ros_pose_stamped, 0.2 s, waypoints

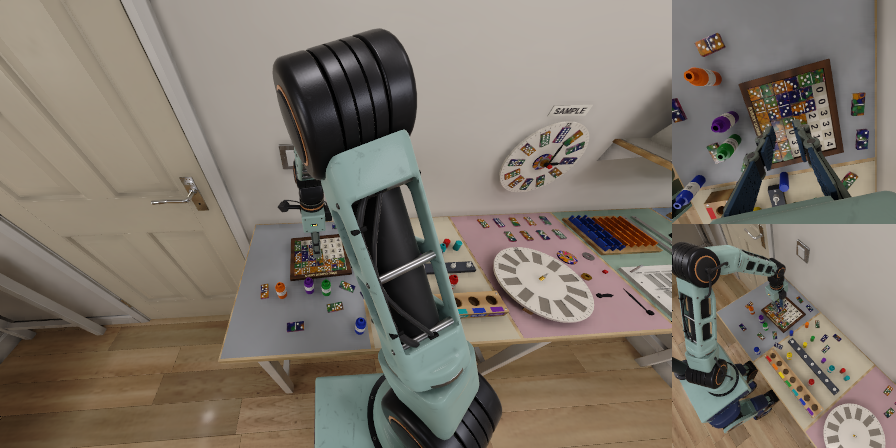R 466 169 931, 1 0 -100, 100 8 1, 31. Base. Head -3 45. Camera 2 131 1500, 71 -4 -71, -5 -100 0
pose: {position: {x: 0.4659, y: 0.1692, z: 0.9311}, orientation: {x: 0.679, y: 0.734, z: 0.002, w: 0.004}}
gripper: {position: 0.0315}
base: {forward: 0.0000, left: 0.0000, turn_left: 0.000}
head: {pan: -0.053, tilt: 0.785}

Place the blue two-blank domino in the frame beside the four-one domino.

pose: {position: {x: 0.4179, y: 0.1835, z: 0.9547}, orientation: {x: 0.679, y: 0.734, z: 0.000, w: 0.003}}
